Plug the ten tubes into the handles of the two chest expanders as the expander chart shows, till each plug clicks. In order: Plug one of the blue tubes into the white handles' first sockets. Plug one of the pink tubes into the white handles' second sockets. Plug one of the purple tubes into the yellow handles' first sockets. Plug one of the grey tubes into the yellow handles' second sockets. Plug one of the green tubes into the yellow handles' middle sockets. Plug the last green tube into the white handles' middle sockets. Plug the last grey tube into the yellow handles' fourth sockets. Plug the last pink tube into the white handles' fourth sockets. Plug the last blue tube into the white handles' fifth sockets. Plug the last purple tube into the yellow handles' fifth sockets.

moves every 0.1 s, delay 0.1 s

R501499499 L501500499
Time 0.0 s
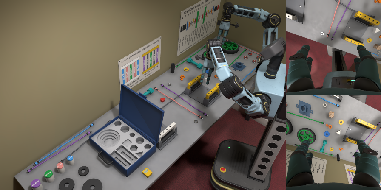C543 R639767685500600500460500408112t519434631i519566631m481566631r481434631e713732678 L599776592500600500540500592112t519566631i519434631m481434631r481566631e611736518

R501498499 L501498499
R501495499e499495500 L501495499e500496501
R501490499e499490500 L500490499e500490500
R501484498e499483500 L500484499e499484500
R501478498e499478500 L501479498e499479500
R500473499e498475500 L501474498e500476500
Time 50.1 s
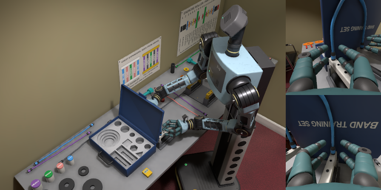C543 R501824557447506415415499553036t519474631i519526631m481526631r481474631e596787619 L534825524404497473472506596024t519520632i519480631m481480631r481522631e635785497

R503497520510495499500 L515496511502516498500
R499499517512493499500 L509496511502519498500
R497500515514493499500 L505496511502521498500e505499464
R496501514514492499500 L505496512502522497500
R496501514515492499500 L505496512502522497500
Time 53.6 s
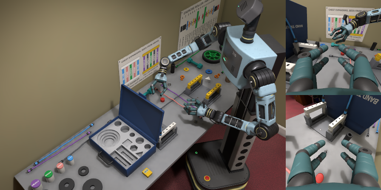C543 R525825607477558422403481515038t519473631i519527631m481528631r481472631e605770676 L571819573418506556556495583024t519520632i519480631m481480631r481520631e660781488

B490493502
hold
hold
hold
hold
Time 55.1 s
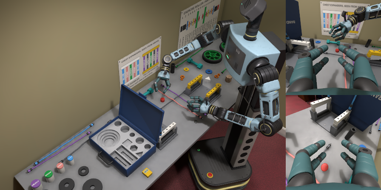C543 R530826613480561424403480510038t519473631i519527631m481528631r481472631e608769682 L576821578421514560559493580024t519520632i519480631m481480631r481520631e666781493

R501506514513492502500 L504508504492513486500
R501507515513492501500 L504508504492513485500
R501507514513492501500 L503509503492513485500
R501507515513492501500 L503509503491513485500
R501507514513492502500 L502510503491513485500
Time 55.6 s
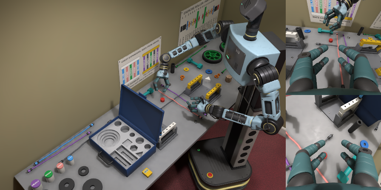C543 R530830620486574434403477495038t519473631i519527631m481528631r481472631e604766684 L578825580439537570572488569024t519520632i519480631m481480631r481520631e669782497

R501507514513492502500 L502510503491512484500
R501507514513492502500 L502510503491512484500
R501507515513492502500 L503509503491512485500
R501506515512492502500 L504509503490511486500
R501506515512491501500 L506508503488509487500
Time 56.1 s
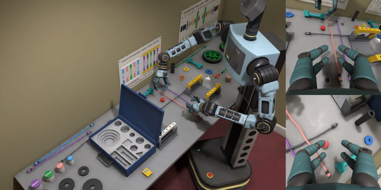C543 R530834627491585449405477478038t519473631i519527631m481528631r481472631e601763685 L579830582464558573579478557024t519520632i519480631m481480631r481520631e662785500

R501506516511491501500 L508508503486506488500
R501506517511490502500 L510508502484503490500
R501505519510490502500 L512508501482500492500
R501504519510490502500 L514507501480498493500
R502504519510489502500 L514507501479497494500
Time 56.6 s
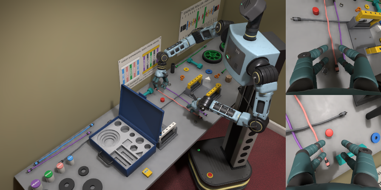C543 R529837634494593462410479461038t519473631i519527631m481528631r481472631e599762685 L582835583482577561580475555024t519520632i519480631m481480631r481520631e655787504

R501505519510489502500 L513507501479497494500
R501505519510489502500 L514508501480497494500
R501505519510489502500 L514508501480497494500
R501504519510489502500 L514508501479497494500
R501504518510490503500 L514507501479497494500
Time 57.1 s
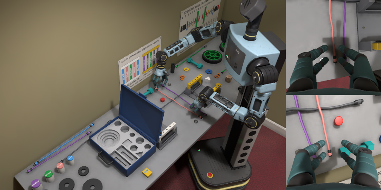C543 R529840644497597476419483444038t519473631i519527631m481528631r481472631e597760686 L588839583488593534575486565024t519520632i519480631m481480631r481520631e652788513

R501504517509491502500 L512506501481497495500
R501504515508491502500 L511506501484497495500
R501503511506493501500 L509504501488498496500
R501502507504496501500 L506503500492499497500
R501500503 L504501500
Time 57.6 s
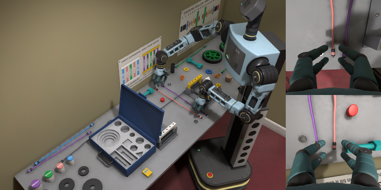C543 R529842651496599488428489431038t519473631i519527631m481528631r481472631e597759686 L593842583496600507571498570024t519520632i519480631m481480631r481520631e648789522

R501499501501499500500 L502501499498500500500
hold
hold
hold
R502506498500501501500 L501506499500499500500
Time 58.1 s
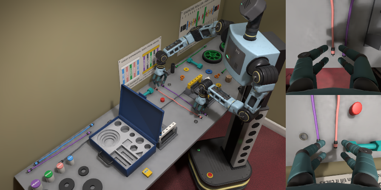C543 R529842652496599489430490429038t519473631i519527631m481528631r481472631e597758686 L594842583497600503571500570024t519520632i519480631m481480631r481520631e647789524

R502513497501502501500 L501513499
R503523497501503501500 L500523498
R502529496500503501500 L500529498500499500500
R502528496500502500500 L500530498
R501522497 L500525499e495500501
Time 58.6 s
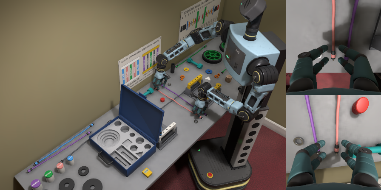C543 R530851652495599490428489432038t519473631i519527631m481528631r481472631e597762683 L594851582497600503570500571024t519520632i519480631m481480631r481520631e647789524

R500513498 L500516500
R500506498 L501508500
hold
hold
L501501499
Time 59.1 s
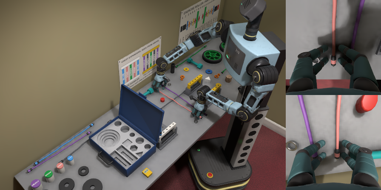C543 R529855651495599490427490432038t519473631i519527631m481528631r481472631e596765680 L594856583497600503570500571024t519520632i519480631m481479631r481520631e646789525

Rt500505500i500495500m500495500r500505500 Lm500501500
hold
Rt500506500i500495500m500495500r500505500
Rt500505500i500495500m500495500r500505500
Rt500504499i500495499m500495499r500505499
Rt500511496i500483494m500482494r500517494
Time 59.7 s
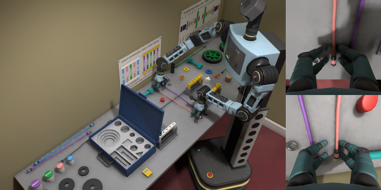C543 R529855651495599490427490432026t519479631i519522631m481522631r481478631e596765680 L593856582497600503570500571024t519520632i519480631m481480631r481520631e646789525

Rt500518493i500473488m500473488r500527488 Lr500499500
Rt500514494i500478490m500478490r500522490
R501501499t500491504i500511505m500509504r500491504
R502504499t500489504i500515506m500514505r500486505
R501505499t500498503i500505505m500511505r500489505 Lt500494500i500505500m500506500r500495500
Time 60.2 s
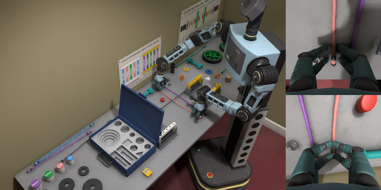C543 R529855651495599490427490432000t519491628i519505626m481508627r481492627e596765680 L593856582497600503570500571024t519520632i519480631m481480631r481520631e645789525

Rt500503501i500499502m500505502r500496502
R501501500r500498501 Lt500494500i500505500r500495500
Rt500504500i500495500 Lt500494500i500505500m500506500r500495500
Rt500505500i500495500 Lt500494500i500505500r500495500
Rt500505500i500495500 Lt500494500i500505500m500506500r500495500
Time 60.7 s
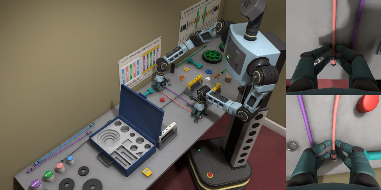C543 R530856651495599490427490432006t519488631i519511631m481519631r481484630e596765679 L593856582497600503570500571011t519512632i519485631m481484631r481515631e645789525

Rt500506500i500494500 Lt500494500i500505500m500501500r500499500
Rt500507499i500493499 Lt500493499i500506499
Rt500504498i500495498m500498499r500500501 L502502500t500492499i500507499m500501499r500500499
Rt500514493i500480490m500482493r500516494 Lt500496498i500504499m500503499r500498499
Rt500523487i500467479m500468484r500529485 Lt500486493i500519491m500519493r500483493
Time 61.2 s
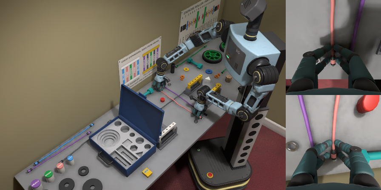C543 R530856651495599490427490432003t519491633i519510633m481518631r481484630e596765679 L593856582497600503570500571004t519507633i519487632m481485632r481514631e645789525

Rt500529481i500460469m500464477r500535477 Lt500477486i500533480m500532483r500469483
Lt500470480i500541470m500540473r500462473
Rr500533478 Lr500463474
Li500540471
hold
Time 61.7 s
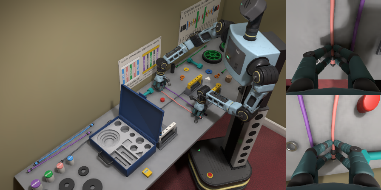C543 R530856651495599490427490432000t519491632i519508632m481512629r481488629e596765679 L593856583497600503570500571002t519507632i519489632m481487631r481510630e645789525

hold
R501496499 L502496499
R501490500 L502490499
R502478501 L501479498
R502469501500501501500 L501470497501500500500
R502464497498504501500 L498466495503500501500
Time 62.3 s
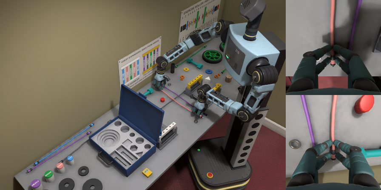C543 R530852651495599490427490432000t519491632i519508632m481512629r481488629e596764681 L594852582497600503570500571002t519507632i519489632m481487631r481511630e646789524

R501465491496507501500 L495467492504499503500
R499471482494511502500 L489474488507499505500
R497478475492515502500 L485481485509499507500
R497483470490518503500 L481487482511499509500
R496486467489519503500 L480489481512499510500
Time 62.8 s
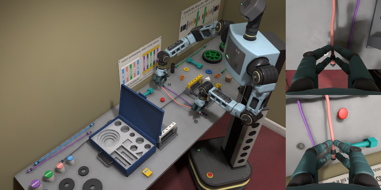C543 R529839645490598484418483445000t519491632i519508632m481512629r481488629e598759687 L589840578490599513569498572002t519506632i519489632m481487631r481511630e649789519

R496486466489519504500 L479490481512499510500e506496472
R496487466489519504500 L479491481512499510500
R496487467489520504500 L479491481512499510500
R496487467489520503500 L479491481512499510500
R496488466489520503500e503509494 L479491481512499510500
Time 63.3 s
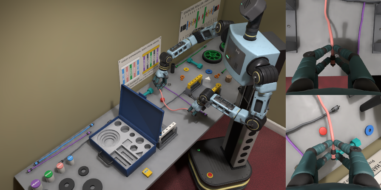C543 R527833630479594472407472475000t519491632i519508632m481512629r481488629e601762686 L579836571475592530569495572002t519506632i519489632m481487631r481511630e652787507

R496487466490519504500 L479491482513499510500
R496487466490519504500 L479491482513499510500
R496487467489519504500 L479491481513499510500
R496487466489519504500 L480491481512498510500
R496488466488519504500 L480491481512498510500
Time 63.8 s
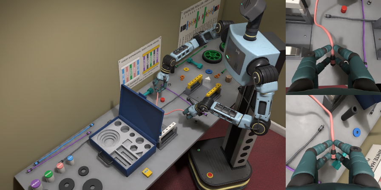C543 R525828617467588467406466505000t519491632i519508632m481512629r481488629e602767682 L570832564463582545569492572001t519506632i519489632m481487631r481511630e655785498

R495489467487517504500t500528482 L480491481510496511500
R494490467486515505500 L480491481509494512500
R492491468484512506500 L481491481508492514500
R491492468482510507500 L482491481506490515500t500472481
R490493469481508508500 L483491481505488515500
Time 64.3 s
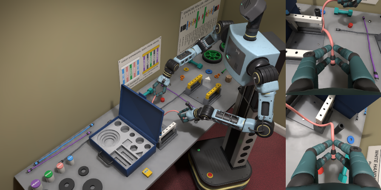C543 R521823600451577458414466538000t518491632i519508632m481512629r481488629e606775673 L560827555445565553564493576001t519506632i519489632m481487631r481511630e658782492

R489494469480507508500 L483491481505487515500
R489494469480507508500 L483492481505487515500
R489494469480507508500 L483492481505487515500
R489494468480508509500 L483491481505487515500
R489494468480508509500 L483491482505487515500
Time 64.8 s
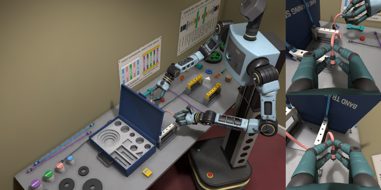C543 R516820586438556445423471557000t518491632i519508632m481512629r481488629e610782664 L551823546423546544550500587001t519506632i519489632m481487631r481511630e663782494

R490494468480507508500 L482491482505487516500
R490494468480507508500 L482492482504487516500
R489494468480507508500 L482492482504487515500
R489495468480508508500 L482492482505487515500
R489495468480508508500 L482492483505487515500
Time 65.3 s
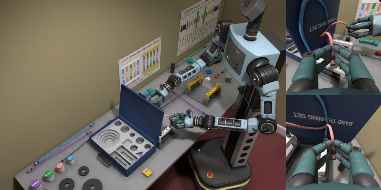C543 R510817571427530439433483572000t518491632i519508632m481512629r481488629e612786650 L543819537408524530532503595001t519506632i519489632m481487631r481511630e664784500

R489496469480507508500 L483492483505487515500
R489499471483506507500 L484496484504488513500
R490504475486505506500 L485501486503491510500
R491509481491504504500 L488508488502494507500
R493512487495503502500 L491512491501496504500
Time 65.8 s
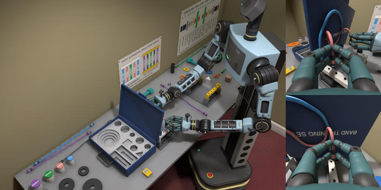C543 R505817558419506441441498581000t518491632i519507632m481512629r481488629e606786637 L535817529401503515515502599001t519506632i519489632m481487631r481511630e659786505

R495512492 L494512494
R497509496499500500500 L497509496500499501500
hold
R500502500500500500500 L500502500
hold
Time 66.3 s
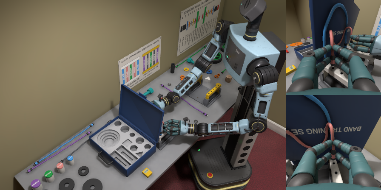C543 R503821555418503442442500582000t518491632i519507632m481512629r481488629e600784631 L533821527401500512512501599001t519506632i519489632m481487631r481511630e654787505

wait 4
R501499501 L501499501
hold
hold
R501500501 L501500501
hold
hold
hold
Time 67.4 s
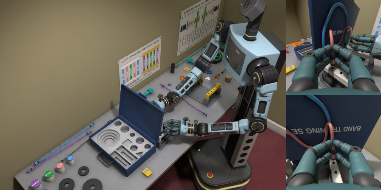C543 R503821556418503443443500582000t518491632i519507632m481512629r481488629e600784631 L533821527401500512512501599001t519506632i519489632m481487631r481511630e654787505

R500499500 L500499501
R499500500 L499498501
hold
R499501500 L499499500
hold
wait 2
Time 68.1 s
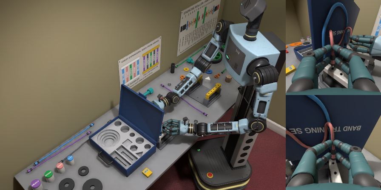C543 R502821555418503443443500582000t518491632i519507632m481512629r481488629e599784630 L532821527401500512512501599001t519506632i519489632m481487631r481511630e653787505

R501499500
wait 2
R501501500 L501501500500500503500
R501502500 L502503499500500505500
R501503499 L502504499500500505500
R501504500501500500500 L502504500
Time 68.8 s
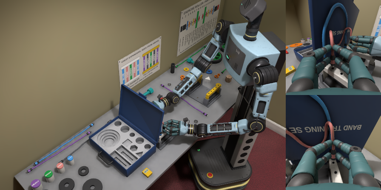C543 R502822555418503443443500582000t518491632i519507632m481512629r481488629e599783630 L532822527401497512512502599001t519506632i519489632m481487631r481511630e652787505

R501505500 L502505500
R501506501 L501506500
R501506500 L501506501
R501506501501500499500 L501507501499500499500
R502505501
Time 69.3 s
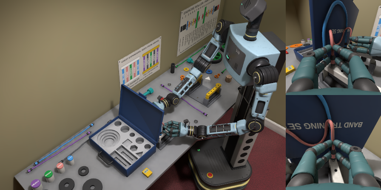C543 R502824555418503443443499582000t518491632i519507632m481512629r481488629e598783629 L532824527401495512512502599001t519506632i519489632m481487631r481511630e650787505

hold
L500503500500500499500
hold
hold
hold
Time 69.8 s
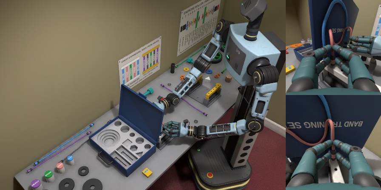C543 R503825555418504443443499582000t518491632i519507632m481512629r481488629e598782628 L532825527401495512512502599001t519506632i519489632m481487631r481511630e650787505

R501506501 L501505500
R502508501 L501508500500500498500
R502509501501500498500 L501509501
R501510501 L501510501
hold
R500509501
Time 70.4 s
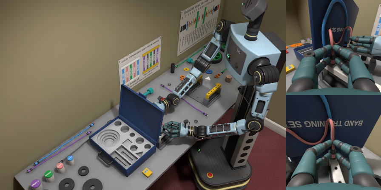C543 R503825555418504443443499582000t518491632i519507632m481512629r481489629e597782627 L533825527401495512512502599001t519506632i519489632m481487631r481510630e649787505

L500506500
hold
R501506501
hold
hold
R501505501
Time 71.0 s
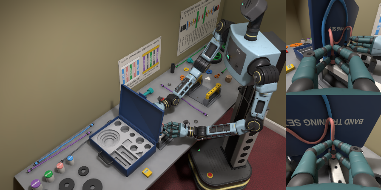C543 R503826555418504443443499582000t518491632i519507632m481512629r481489629e597782627 L533826527401496512512502599001t519506632i519489632m481487631r481510630e649787505

R501504501i500462471m500467479r500532479 L501504500500500499500i500539472m500538474r500464475
R500502501500500499500t500520488i500471480m500475486r500524486 L501502500t500481488i500530481m500530482r500473483
R500501500500500500500t500503496i500493494m500493497r500507497 L501501500500500500500t500499496i500509494m500510495r500492496
R501500500t500490499i500510499m500506501r500493501 L501500500t500513499i500493499m500495499r500508500
R501499500t500489500i500513500m500509502r500491502 Lt500514500i500490500m500493500r500510501
R501499501t500488501i500514501m500509502r500491502 Lt500514501i500489501m500493500r500510501
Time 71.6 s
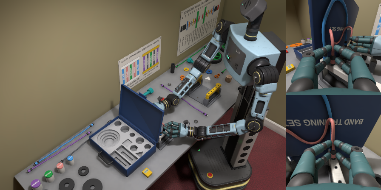C543 R503826555418504443443499582004t518489630i519509630m481514630r481487630e597782628 L533826527401495512512502599005t519510630i519488630m481485631r481513630e649787505

R503498502t500495500i500508500m500505501r500495501 L503498501t500505501i500494501r500505501
R508496506t500499500i500502500m500501500r500499500 L509497501i500499500m500499500
R514494510 L516495500t500505500i500494500m500494500r500506500
R520491516 L523493499t500517500i500483500m500483500r500517500
R523488520502498500500t500501500i500499500 L527490499499501500500
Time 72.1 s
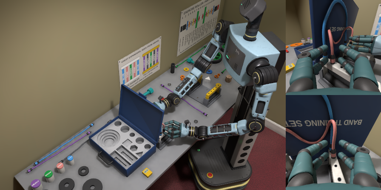C543 R505825557418505443443499582026t518479631i519521631m481521631r481479631e601784631 L535826527401496512512502599028t519522631i519479631m481478631r481522631e652787505

R523483519504496500500 L524485499498501499500
R520477517507493500500 L518480499496502497500
R516472512510489499500 L509474500495502496500
R512468509513486499500 L502469500493503495500
R509465507514484498500 L498466501492503495500
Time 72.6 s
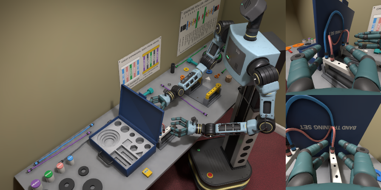C543 R513819564421509439438495579024t518480631i519520631m481520631r481480631e612787645 L543820526401499514514505599059t519538631i519463631m481463631r481537631e665785502

R508464505514484498500 L496465501492504495500
R508464505515483498500 L496464501492504495500
R508464505515483498500 L496464500492504495500
R508464505515483497500 L496464500492503494500
R508464505515483497500 L496464500492503494500
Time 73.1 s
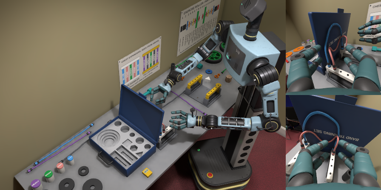C543 R517803566440528425420480557024t518480631i519520631m481520631r481480631e604780662 L542804527402511519521516597059t519538631i519463631m481462631r481538631e670784504

R508464505516483497500 L497464500492503494500e495502505
R508464505516483497500 L497464500492504495500e491502500
R508464504516483497500 L496465500492504494500e487503498
R508464504515483497500 L496465500492504494500e482504497
R508464504515483497500 L496464500492503494500e478504495
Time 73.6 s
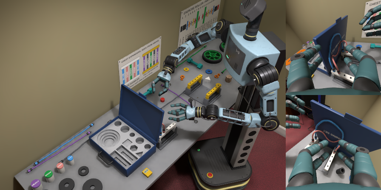C543 R521789568458546422410473533024t518480631i519520631m481520631r481480631e588765673 L540790527405522522527524593059t519538631i519463631m481462631r481538631e668785506

R507463504515483497500 L496464500492503494500e475503493
R507463504516483497500 L496464500493503494500
R507463504516484497500 L496465500493504494500
R506466503515485497500 L497467500493503495500
R506469503513487498500 L498471500493503495500
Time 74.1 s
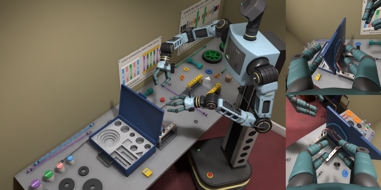C543 R525773571481567428404473500024t518480631i519520631m481520631r481480631e577753672 L538773527409535524535533588059t519538631i519463631m481462631r481538631e656786503

R505476502509490498500 L499477500495502497500
R504483502506493499500 L499485501497502498500
R502491501503496499500 L500492501
hold
L501498500
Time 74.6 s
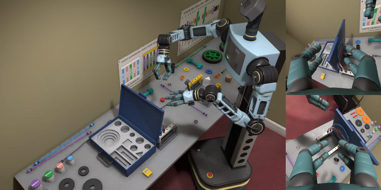C543 R527764572492577436404476483024t518480631i519520631m481520631r481480631e570747668 L537764527412541524540537584059t519538631i519463631m481462631r481538631e647785500

hold
hold
hold
B505504497
B513510491
B521517484
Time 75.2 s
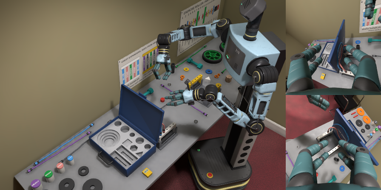C543 R526763572492577436404476483024t518480631i519520631m481520631r481480631e570747667 L536764527412541524540537584059t519538631i519463631m481462631r481538631e646785499

R498501495501500500500 L498502496500500499500 B529523478
B538529474
B544533470
B548536466
L500500500 B551538463
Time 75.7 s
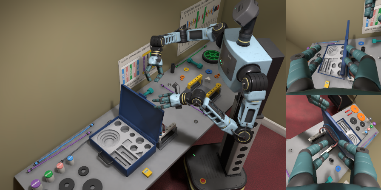C543 R511763566487577438403476491024t518480631i519520631m481520631r481480631e562747657 L517764521415541532547537580059t519538631i519463631m481462631r481538631e623785483

B552539463
B552539463
B550538465
B546535467
B541531471
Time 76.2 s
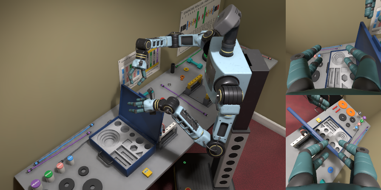C543 R486763560478577440403476504024t518480631i519520631m481520631r481480631e550747644 L485764514420541543558537572059t519538631i519463631m481462631r481538631e586785463

B534526476
B527520481
B518514487
B509508493
B504505496
